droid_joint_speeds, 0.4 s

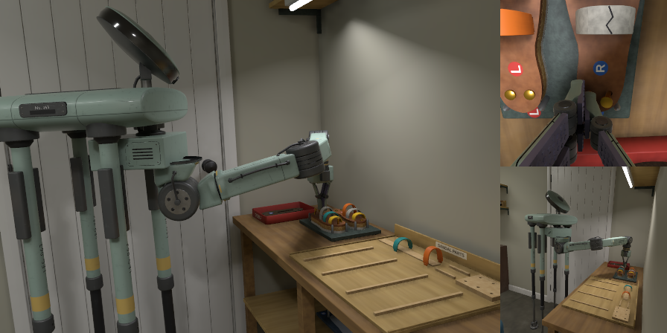R joints -9 103 -90 79 -78 92 -27, 613 449 875, 1 0 -100, -90 -43 -1, 0. Torso joints 600. Base. Camera 590 -1091 1259, -15 98 -15, 99 14 -6

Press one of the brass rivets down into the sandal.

[0.00, -0.03, -0.03, 0.01, -0.03, -0.04, 0.01, 1.00, 0.000, 0.000, 0.000, 0.000]
